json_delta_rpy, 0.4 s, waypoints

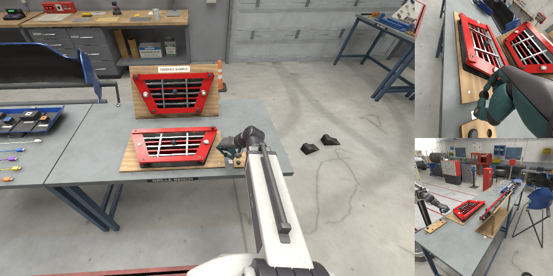R 598 45 66, 1 -2 -100, 64 77 -1, 3, tips 18 30 104, 19 62 104, 7 33 74, -8 29 67, -17 31 60. Base. Head -3 47. Camera 33 167 803, 68 -4 -73, -5 -100 0

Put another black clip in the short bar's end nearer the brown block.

{"arm": {"position": {"x": 6.0, "y": 105.8, "z": 15.6}, "rotation": {"roll": 0.4, "pitch": -0.1, "yaw": 8.1}, "grip": 0.00, "thumb": {"thumb_x": -0.2, "thumb_y": 1.8, "thumb_z": -1.5}, "index": {"index_x": 0.3, "index_y": -3.6, "index_z": -1.6}, "middle": {"middle_x": 0.0, "middle_y": 0.0, "middle_z": -1.0}, "ring": {"ring_x": -0.3, "ring_y": 0.2, "ring_z": -2.2}, "little": {"little_x": 0.5, "little_y": -0.1, "little_z": 0.6}}, "base": {"forward": 0.1, "left": 0.0, "turn_left": 0.0}}
